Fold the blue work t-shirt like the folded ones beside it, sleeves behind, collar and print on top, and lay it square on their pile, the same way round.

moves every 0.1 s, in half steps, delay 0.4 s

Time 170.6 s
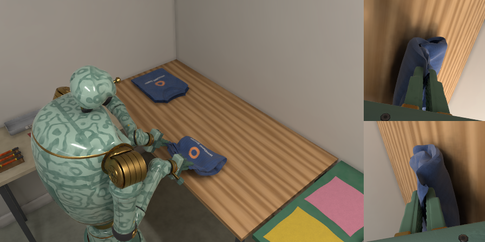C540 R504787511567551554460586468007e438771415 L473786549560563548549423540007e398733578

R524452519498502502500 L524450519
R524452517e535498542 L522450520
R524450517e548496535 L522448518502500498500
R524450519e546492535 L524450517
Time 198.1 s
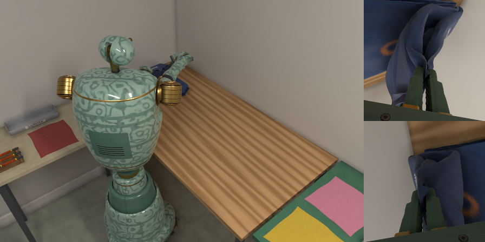C540 R473774725459561568542579455007e471741620 L437772693496556583440433543006e374759622

hold
R504502496 L502504496
R505508491500498502500 L507508491500498502500
R509514487500498504500 L511514487500498504500
R512516485501498506500 L514516484500498504500
R512518485501498506500 L514520482500496504500
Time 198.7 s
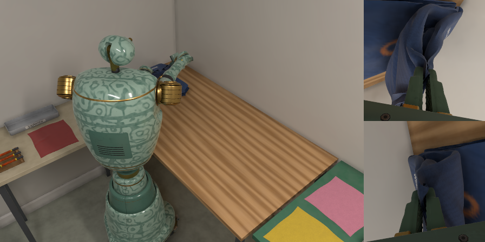C540 R473774725459561568542579455007e470741620 L437773693496556583440433543006e374759622

R512520485501496506500 L514520480500496504500
R512518485501496506500 L514520480501498506500
R512518485500498504500e502504498 L514520482503498506500
R512520483498498504500e498498500 L514520484500498504500
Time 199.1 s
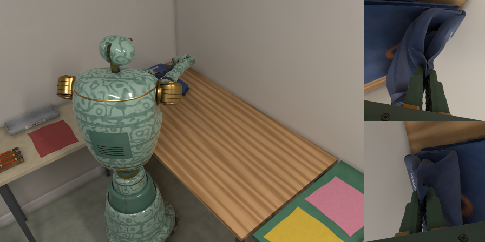C540 R475778723456559568540580456007e471743619 L439776690493556583441431542006e376760620

R510520483499498506500e500498502 L514520482500496504500
R512520485501498506500e502500502 L512522483500496504500
R512518485500498504500e502500502 L514522482500498504500
R512518485500498504500e506498501 L512520485500498504500
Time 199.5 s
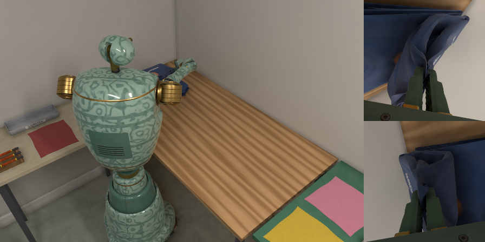C540 R478782720453557567538582457007e473745618 L442781687489555583443428540006e380762617

R512520485501498506500e508498503 L514520484500498504500
R512520485501498506500e508498503 L514522482500498504500
R512520485500498504500e510498503 L514522482500498504500
R512520485500498504500e512498503 L512520483500498504500
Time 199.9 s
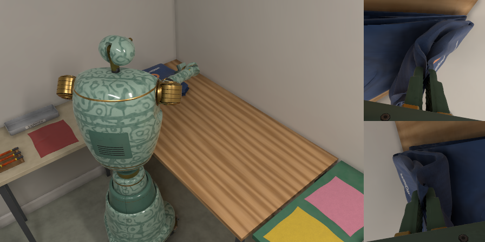C540 R481787716449555567535584458007e473745618 L445786683486554583444426538006e385763615

R512520485500498504500e514498502 L512520485498498504500
R511516489500498504500e512498503 L511518487498498504500
R507510493500498504500e512496503 L507512491
Re506500501 L503506494
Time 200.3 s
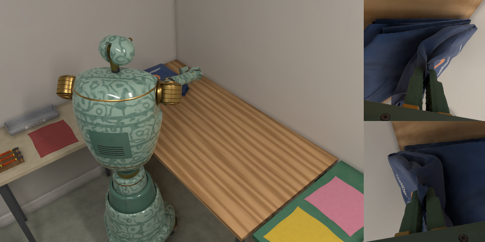C540 R484791713446552566532585459007e474745618 L448791680482553583446424537006e389763612

L502500498500500500500
hold
hold
hold
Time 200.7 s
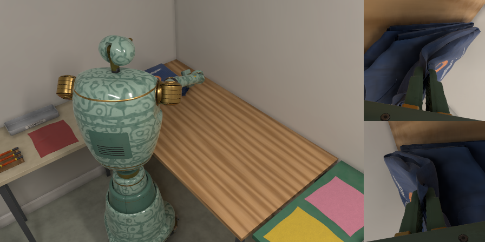C540 R486795711443550566530587460007e477744619 L450794678480553582447423537006e392763610

R504500496 L502500496
R505502491 L503502492
R509504489e498496500 L507504489502500498500
R509506489e498494502 L509506487502502498500
R511508489e502500500 L509508487502502498500
R509510489e504506496 L509510487502502498500
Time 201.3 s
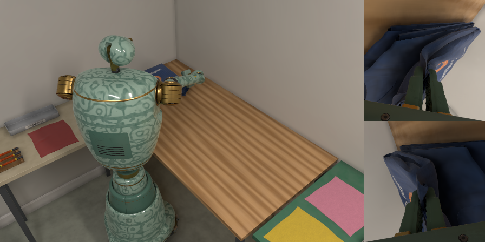C540 R486795711443550566530587460007e477745619 L451794678480553582447423537006e393763610

R509510491 L509510489500502498500
R507512491 L507512489500502498500
R507514491 L505514491
R505514493 L505514493500500498500
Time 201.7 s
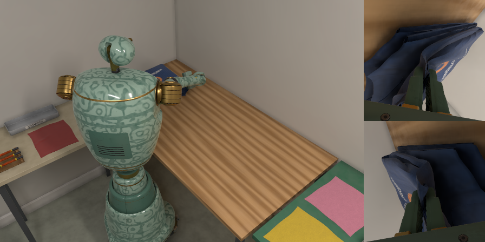C540 R488796709443550566530587460007e477744619 L452796675481553583447424536006e393764609

R504510496 L506512495
R504508496 L502508496500500498500
L500504496
hold
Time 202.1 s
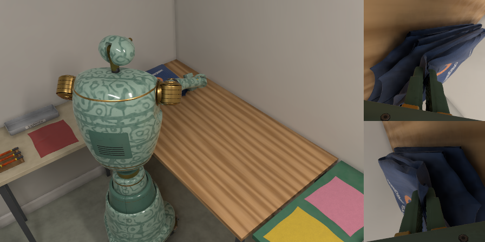C540 R489799707443550566530587460007e479746618 L454799673483553583446424537006e394764607

hold
hold
hold
R502502498498502498512 L500502500500500500513
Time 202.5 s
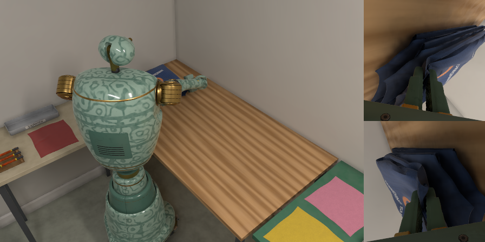C540 R490801707443549566530587460007e480747618 L454800673483553583445425537007e394764607

hold
hold
R502502498 L502502498500502498500
R505502493 L501502494
R512500485 L502500486500502496500
